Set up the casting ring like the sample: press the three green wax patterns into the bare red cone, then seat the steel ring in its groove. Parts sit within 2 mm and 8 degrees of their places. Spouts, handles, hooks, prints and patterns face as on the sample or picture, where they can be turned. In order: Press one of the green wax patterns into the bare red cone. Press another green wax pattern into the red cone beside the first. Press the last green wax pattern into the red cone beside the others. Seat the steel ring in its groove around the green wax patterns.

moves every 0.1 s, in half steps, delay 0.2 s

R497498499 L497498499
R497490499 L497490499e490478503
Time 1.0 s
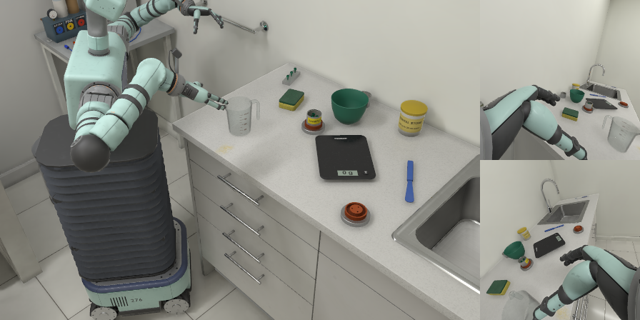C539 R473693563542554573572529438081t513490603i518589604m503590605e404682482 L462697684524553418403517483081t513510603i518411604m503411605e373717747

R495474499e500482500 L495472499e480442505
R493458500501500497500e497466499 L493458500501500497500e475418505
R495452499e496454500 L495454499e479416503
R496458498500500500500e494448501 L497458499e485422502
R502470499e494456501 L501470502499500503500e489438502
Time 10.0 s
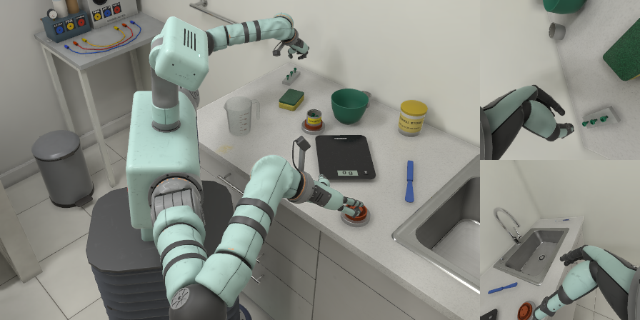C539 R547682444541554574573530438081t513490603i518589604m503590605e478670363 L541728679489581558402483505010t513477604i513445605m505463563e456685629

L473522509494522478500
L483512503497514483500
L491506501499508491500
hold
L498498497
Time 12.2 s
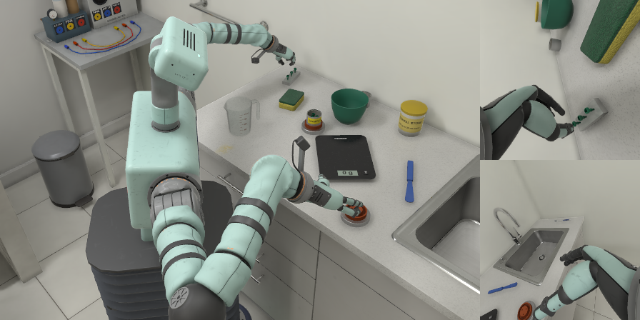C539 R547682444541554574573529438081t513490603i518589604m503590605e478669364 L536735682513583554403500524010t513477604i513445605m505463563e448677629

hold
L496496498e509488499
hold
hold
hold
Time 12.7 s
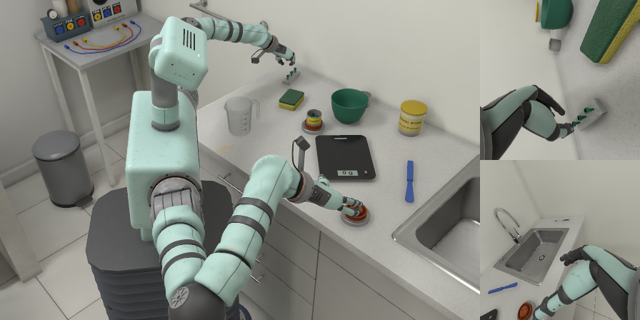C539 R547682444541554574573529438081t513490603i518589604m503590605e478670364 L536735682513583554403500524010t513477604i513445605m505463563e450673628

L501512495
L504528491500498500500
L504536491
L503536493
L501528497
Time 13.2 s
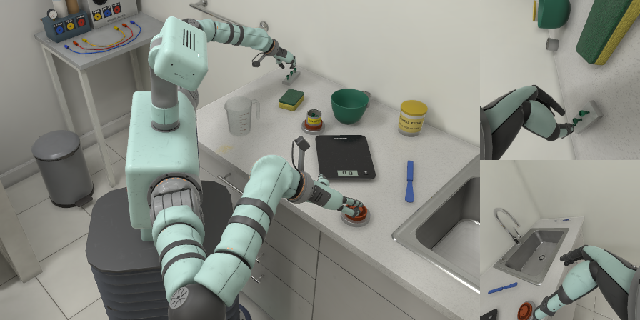C539 R547682444541554574573529438081t513490603i518589604m503590605e478670364 L537741680513583554403500523010t513477604i513445605m505463563e451676629

L498520497
L496512498
L496508498
hold
L499498498
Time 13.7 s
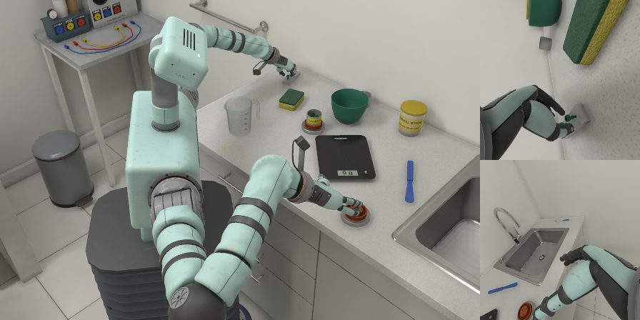C539 R547682444541554574573529438081t513490603i518589604m503590605e478670364 L537747680513583554403500523010t513477604i513445605m505463563e452679629

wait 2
Lt500497500i500501500
Lt500495500i500503500
Lt500495500
Lt500495500i500503500
Lt500496500i500504500
Lt500497500
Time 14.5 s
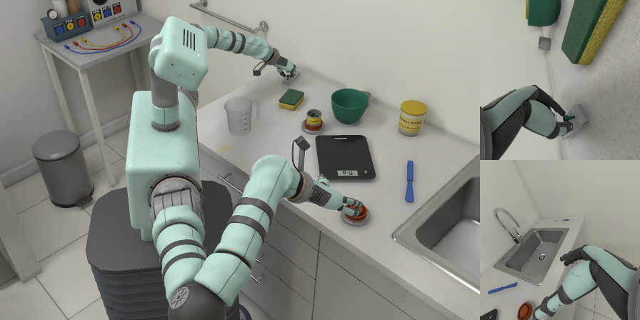C539 R547682444541554574573529438081t513490603i518589604m503590605e478670364 L537747680513583554403500523004t513472604i513448605m505463563e452679629

hold
Lt500498499i500501499m500500499
Lm500500498
hold
Li500501500m500500498
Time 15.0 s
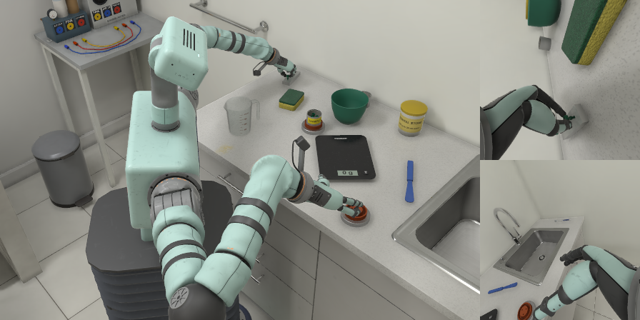C539 R547682444541554574573529438081t513490603i518589604m503590605e478670364 L537747680513583554403500523001t513470605i513449605m505463562e452679629

hold
Lt500499500
hold
hold
L499492498
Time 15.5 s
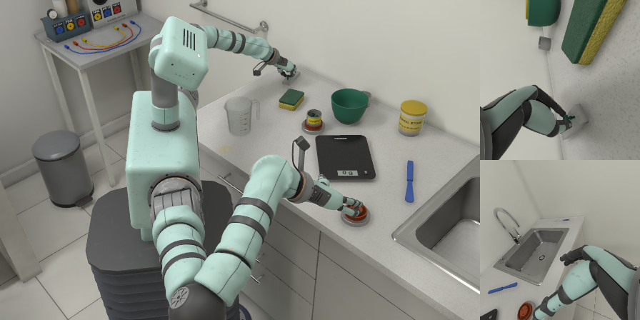C539 R547682444541554574573529438081t513490603i518589604m503590605e478670364 L537747680513583554403500523001t513470604i513449605m505463560e452679629

L499488498
L497484499
L497480499
L497476499
L499472498
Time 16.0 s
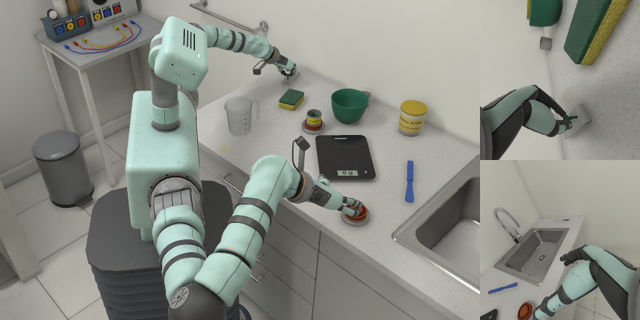C539 R547682444541554574573529438081t513490603i518589604m503590605e478670364 L537745680513583554403500523002t513470604i513449605m505463560e452678629

L499474498
L498478497
L497486499
L497492499
hold
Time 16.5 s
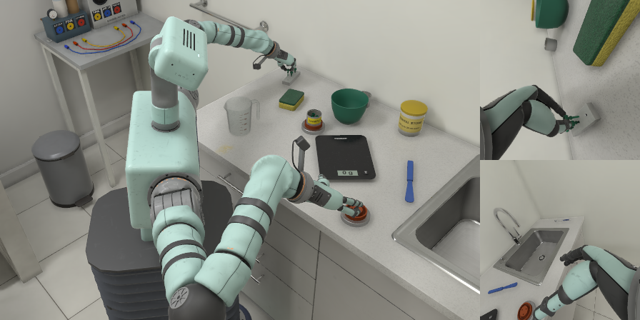C539 R547682444541554574573529438081t513490603i518589604m503590605e478670364 L537739680513583554403500523002t513470604i513449605m505463560e451675628

hold
L500484493500502500500t500497499i500503499
L504474484500506500500t500496499m500500499
L512468465500510500500m500500498
L518466448500516500500
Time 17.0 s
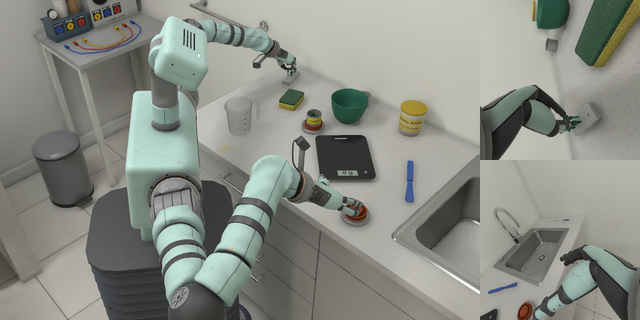C539 R547682444541554573573529438081t513490603i518589604m503590605e478670364 L537738679513583554403500524001t513470604i513450605m505463560e450674628

L523466426499524498500i500503499m500500498
L529470411499528498500
L531474403500530500500
L531480400498532501500
L531480400498532501500
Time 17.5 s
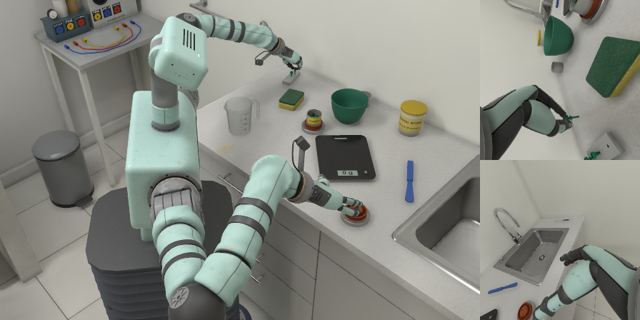C539 R547682444541554573573529438081t513490603i518589604m503590605e478669364 L544730661524583551410500543001t513469604i513450605m505463558e449668627

L530484401498532501500
L529486399497532499500
L528486398499532498500
L526488399499532498500
L526490399497532499500
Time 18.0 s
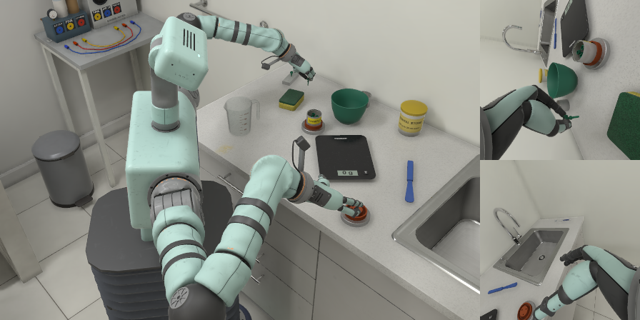C539 R547682444541554573573529438081t513490603i518589604m503590605e478669364 L553726634537583541426500568001t513469604i513450605m505463558e451670627

L524490400498532501500
L521492399498532501500e539524500
L521492399499532498500
L520492397499532498500
L519494398498532501500
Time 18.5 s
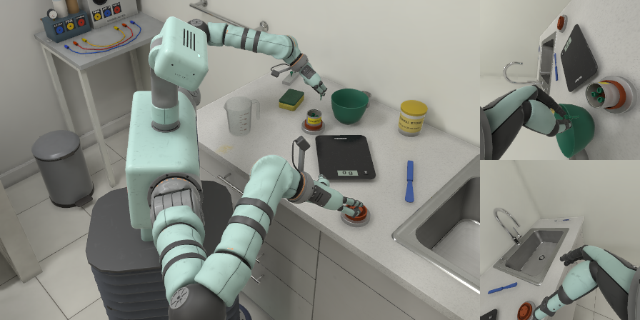C539 R547682444541554573573529438081t513490603i518589604m503590605e478670364 L561724606548584527450500587001t513469604i513450605m505463558e461677628

L519494398498532501500
L517496399499532498500
L516498398499532498500
L513498397498530501500
L512498398498530501500
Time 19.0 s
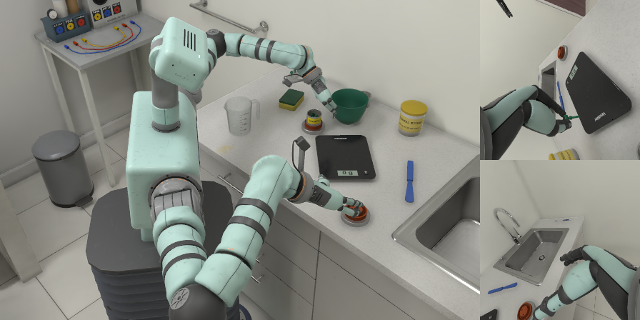C539 R547682444541554573573529438081t513490603i518589604m503590605e478670364 L567724577554583512478501598001t513469604i513450605m505463558e476687625

L512500398499532498500e567520465
L512502398499532498500e570522456
L510502399498532501500e567524453
L509502397498532501500
L507506398499530498500
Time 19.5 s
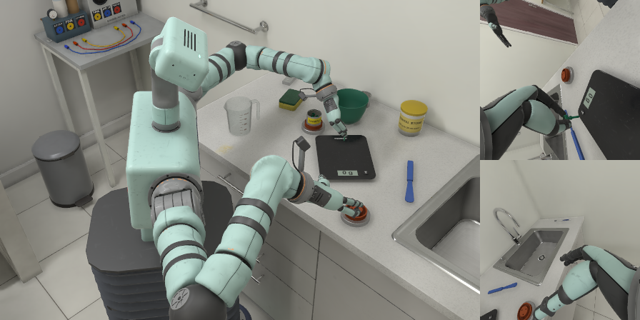C539 R547682444541554573573529438081t513490603i518589604m503590605e478670364 L571724548554584495508501600001t513469604i513450605m505463558e495693614

L507506398499530498500
L505508399500530500500
L504512400499530498500
L502516406499528498500
L501518416497526499500
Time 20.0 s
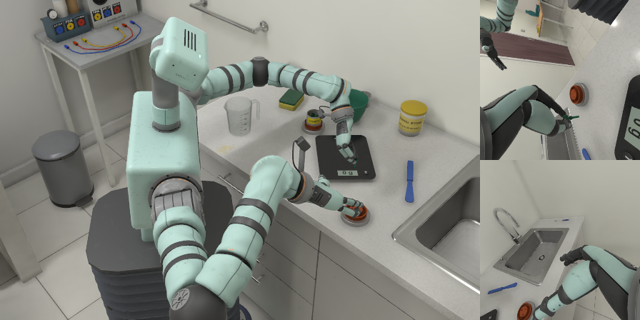C539 R547682444541554573573529438081t513490603i518589604m503590605e478670364 L574727519550584479537501593001t513469604i513450605m505463558e511699596

L501522434499520498500
L498524453500514500500
L497520472500510500500
L498514489
L497508499
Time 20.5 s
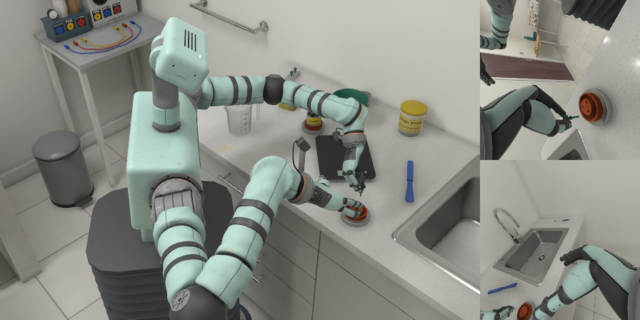C539 R547682444541554574573530438081t513490603i518589604m503590605e478670364 L574734499545584469555502584001t513469604i513450605m505463558e518704581

hold
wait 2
L498496501
hold
L498496504
hold
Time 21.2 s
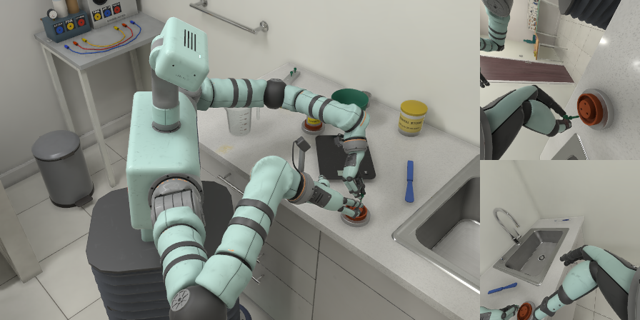C539 R547682444541554574573530438081t513490603i518589604m503590605e478670363 L575736498545584468555502583001t513469604i513450605m505463558e518705581

hold
hold
L495510503497500499500t501497499
L493520504
L493516504
L495508503
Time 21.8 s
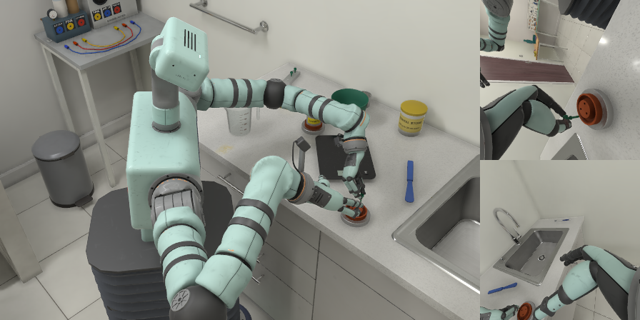C539 R547682444541554574573530438081t513490603i518589604m503590605e478670363 L574737499545583467555503583001t513469604i513450605m505463558e517707582

L497502502
L498500501
hold
hold
L498498501
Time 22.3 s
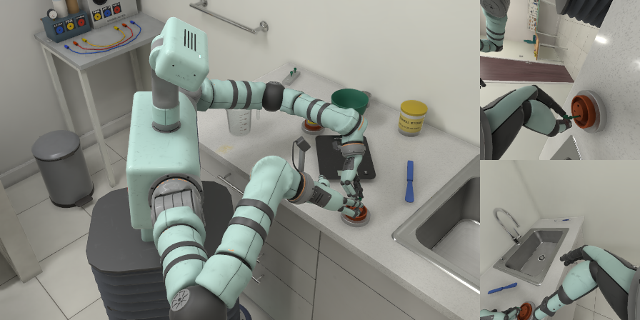C539 R547682444541554574573530438081t513490603i518589604m503590605e478670364 L574740499545583467555503583001t513469604i513450605m505463558e517708582

L498500501502500499500
L497502502
L496502500
L497502502
L498502501e502496499
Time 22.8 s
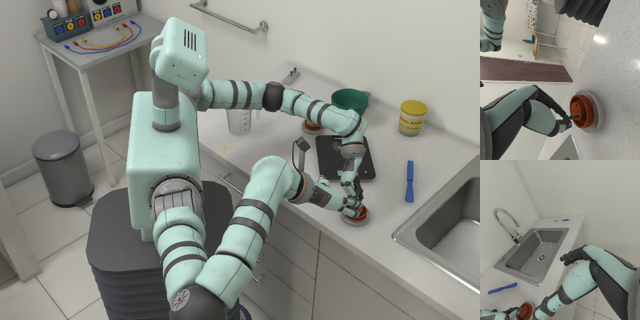C539 R547682444541554574573530438081t513490603i518589604m503590605e478670364 L574741499545583468555502583001t513469604i513450605m505463558e517708581

L498502501
L497502502
L497502502
L498502501
L498500501
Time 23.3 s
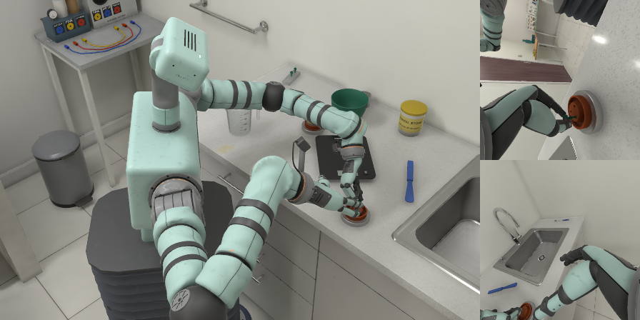C539 R547682444541554574573530438081t513490603i518589604m503590605e478670364 L574742499545583468555502583001t513469604i513450605m505463558e517708582

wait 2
Lt500498500i500502500
L498496501t501500500i500501500
L498494501t500501500i500499500
L498494501t500501500
L497488502
L498478504
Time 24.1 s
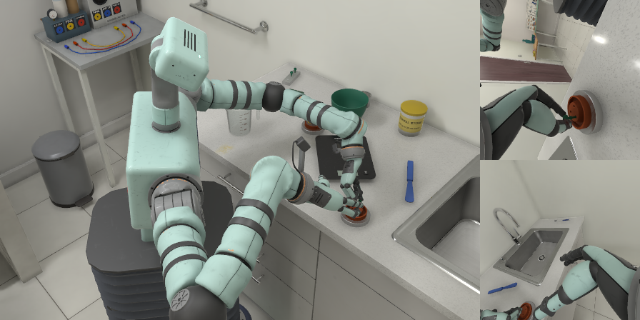C539 R547682444541554574573530438081t513490603i518589604m503590605e478670364 L574742499545583468555502583002t513471604i513449605m505463558e517708581

L498462504
L496446509500498500500t500502500m500500502
L492438530500492500500m500501503
L488438554500484500500t500502500i500499500m500501503
L483446577500478500500m500500503
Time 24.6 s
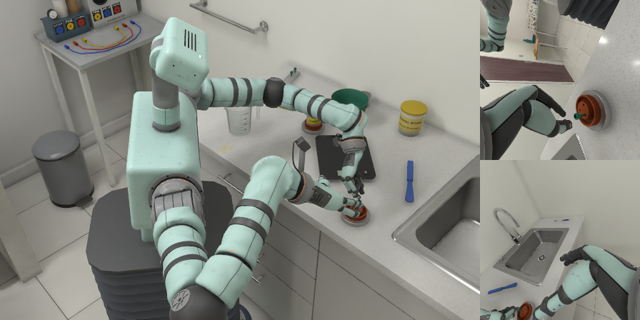C539 R547682444541554574573530438081t513490603i518589604m503590605e478670364 L573733500546583469554502584003t513472604i513449605m505463558e517702585

L481456593500474500500
L481466597500472500500t500501500
L480472600500470500500e442470574
L480478600501470502500e438472567
L480482600501472502500e435476559
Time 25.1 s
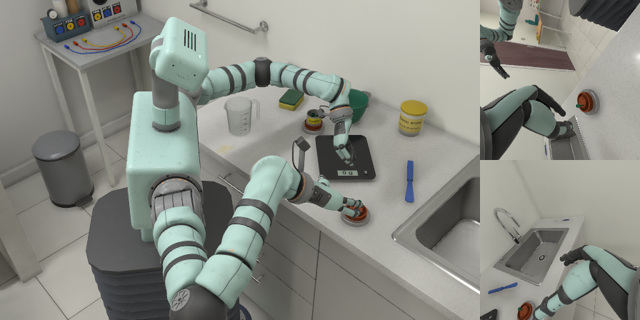C539 R547682444541554574573530438081t513490603i518589604m503590605e478670363 L569721524552583481533501594005t513473604i513448605m506463562e504694606

L480486600500470500500e430474555
L481488602500470500500
L481488602501470502500
L480492600501470502500
L480494600500470500500
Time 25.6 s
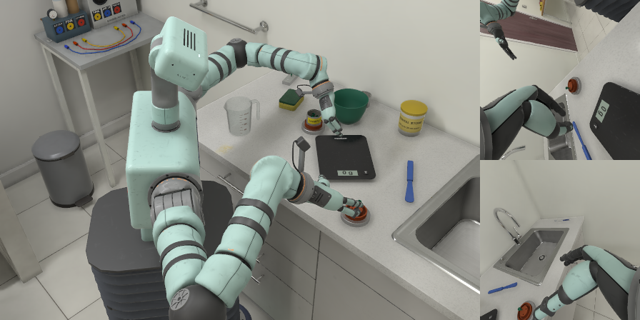C539 R547682444541554574573530438081t513490603i518589604m503590605e478670363 L564717552555583496505501600006t513474604i513448605m506463562e484687621

L482494599500470500500
L481496602501470502500
L481496602503470501500
L483498601502470499500
L483500601500470500500
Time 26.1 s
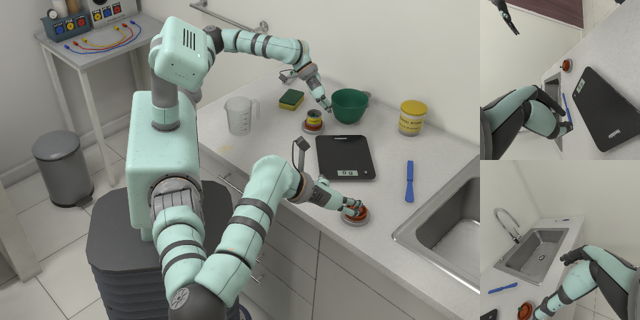C539 R547682444541554574573530438081t513490603i518589604m503590605e478670363 L559716581553584512476501597006t513474604i513448605m506463562e464678627

L480500600501470502500
L480502600503470501500
L480504600502470499500
L483506601500468500500
L483506601501468502500
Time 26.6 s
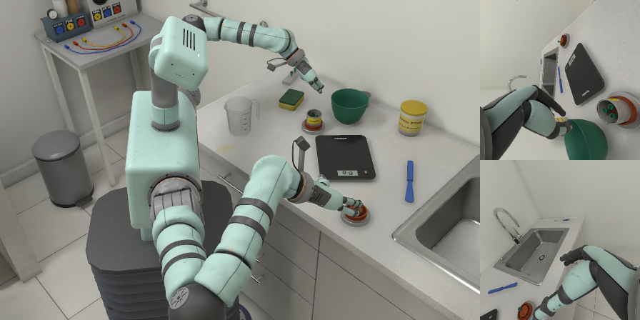C539 R547682444541554574573530438081t513490603i518589604m503590605e478670364 L555717609548583527450501586006t513474604i513448605m506463562e451669627

L483508601503470501500
L480510600502470499500
L480512600502470499500
L482512599503470501500
L482514599501470502500
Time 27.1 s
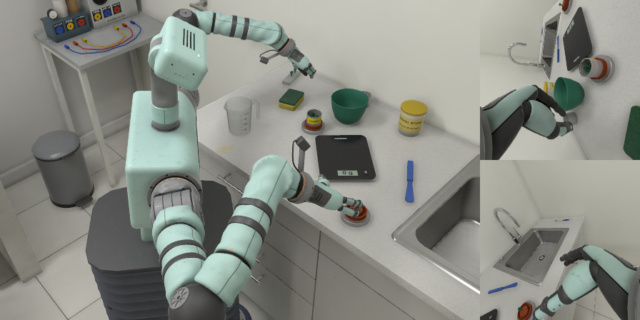C539 R547682444541554574573529438081t513490603i518589604m503590605e478669364 L550720637538584540427501568006t513474604i513448605m506463562e448665626

L484518598500470500500
L484522598502470499500
L483526596503470501500
L483532594503470501500e522532506
L485538585502472499500
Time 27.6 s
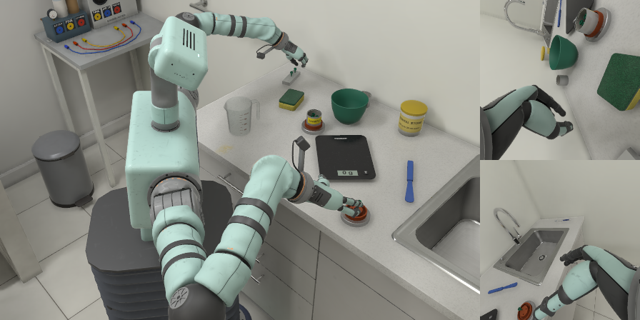C539 R547682444541554574573529438081t513490603i518589604m503590605e478669364 L545726666525584549411500545006t513474604i513448605m506463562e450672628

L488540574502476499500
L490542554502482499500
L494540534503488501500
L496532516
L499520505500498500500
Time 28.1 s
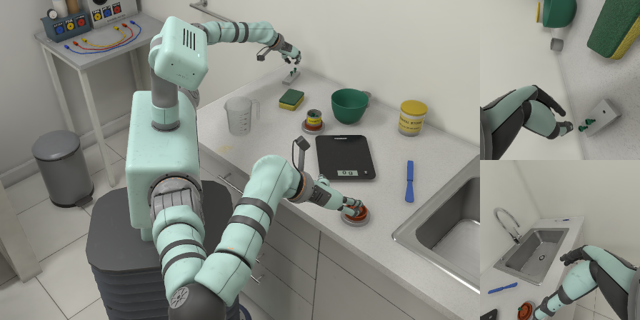C539 R547682444541554574573529438081t513490603i518589604m503590605e478670364 L541737686514583553403500525006t513474604i513448605m506463562e457682629

L497508499
L498500497
hold
L499496498
L499498498t500503500i500497500
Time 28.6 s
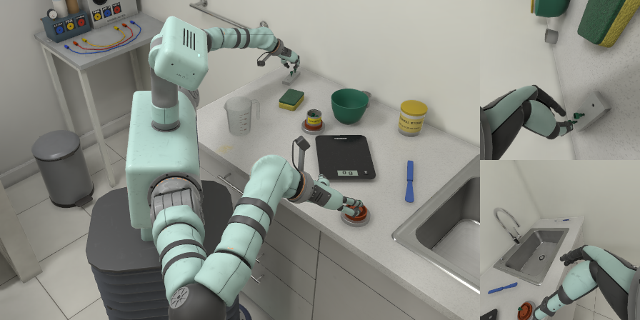C539 R547682444541554574573529438081t513490603i518589604m503590605e478669364 L541742688513583554403500524006t513474604i513448605m506463562e458684629

L498504497502500499500
L499510494
L498514497
L499516498
L499514498
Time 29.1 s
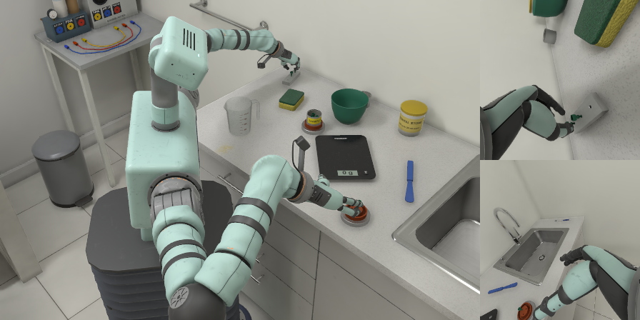C539 R547682444541554574573529438081t513490603i518589604m503590605e478669364 L541744687513583554403500524010t513477604i513445605m506463562e458686629

L498508497
L496502498
hold
hold
hold
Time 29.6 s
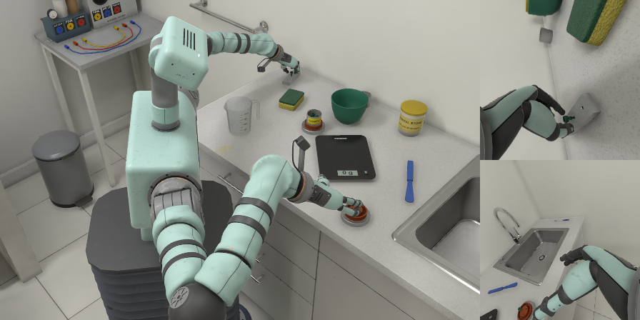C539 R547682444541554574573529438081t513490603i518589604m503590605e478669364 L541747687513583554403500524010t513477604i513445605m506463562e458687629

hold
hold
L500496496
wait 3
L496494500t500494500i500503500
hold
Li500504500
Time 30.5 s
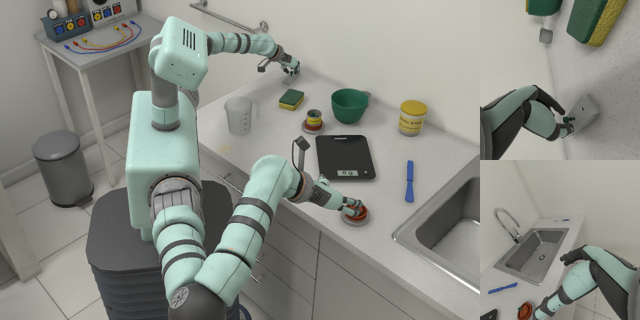C539 R547682444541554574573529438081t513490603i518589604m503590605e478669364 L541747687513583554403500524010t513477604i513445605m506463562e458687629

Lt500495500i500504500
Li500504500
Lt500499500i499500500
Lt500499499i500501499m500500499
L497496499
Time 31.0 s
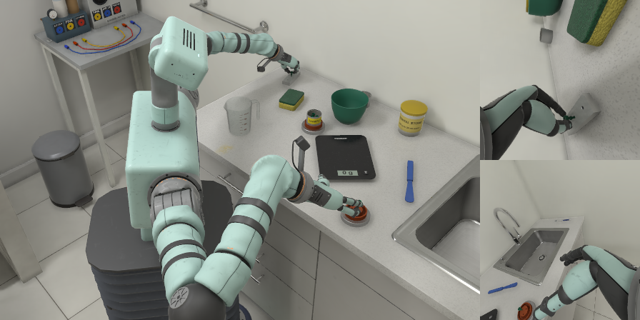C539 R547682444541554574573529438081t513490603i518589604m503590605e478669364 L541747687513583554403500524002t513470605i513449606m506463562e458687629

L497492499t500497499i500504499m500500498
L499488498i500503500
L499484498
L497480499
L496474498
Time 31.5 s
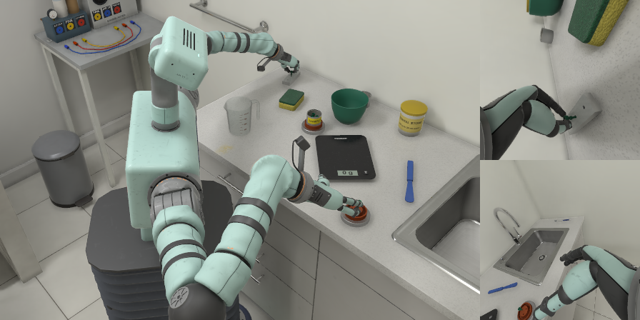C539 R547682444541554574573529438081t513490603i518589604m503590605e478669364 L541746687513583554403500524002t513470604i513449605m506463560e458686629

L498472497
L499474498
L499478498
hold
hold
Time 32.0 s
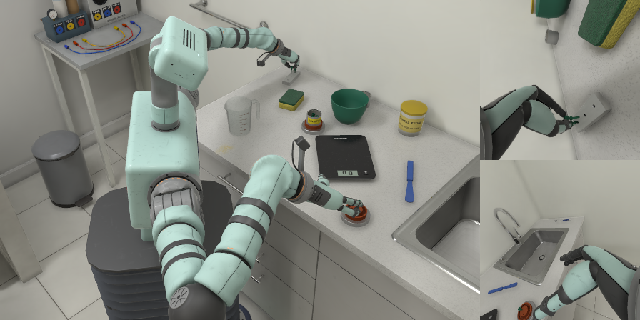C539 R547682444541554574573529438081t513490603i518589604m503590605e478669364 L541740687513583554403500524001t513470604i513449606m506463560e457683629

hold
L498482497t501496499i501505499m500500499
L499468491t501495499
L501454478500502500500m500500498
L503444461500504500500t500495499
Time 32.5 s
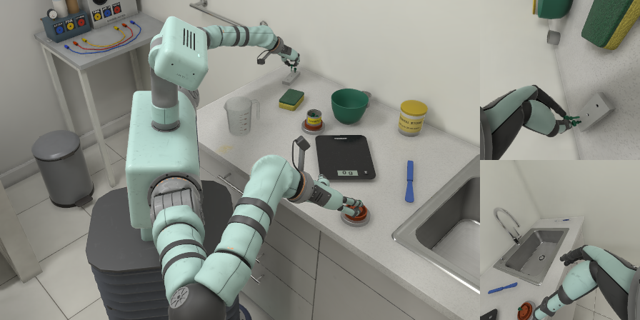C539 R547682445541554573573529438081t513490603i518589604m503590605e478669364 L541737687513583554403500523001t513470604i513450606m506463560e456681629

L506440440500504500500
L510442419500506500500t500497499i500502499m500500499
L512448407500508500500t500502501i500499501m500500504
L512454402499508498500t500499500i500501500m500500504
L514462401497508499500m500500501
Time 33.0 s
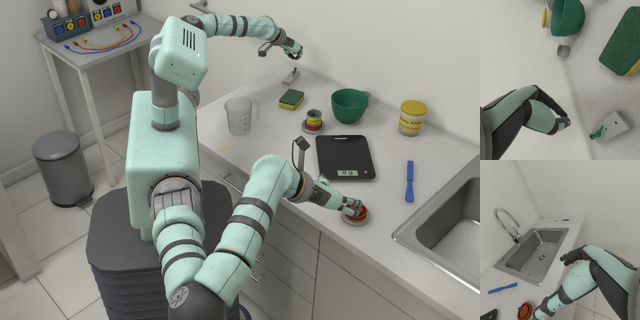C539 R547682444541554573573529438081t513490603i518589604m503590605e477669364 L543723672515583554404500527000t513465603i514454604m506463558e450668627

L514468399497508499500t500502500i500499500m500500502
L515472396497508499500
L515474396500508500500i500499501
L514478399500510500500
L514482399497510499500
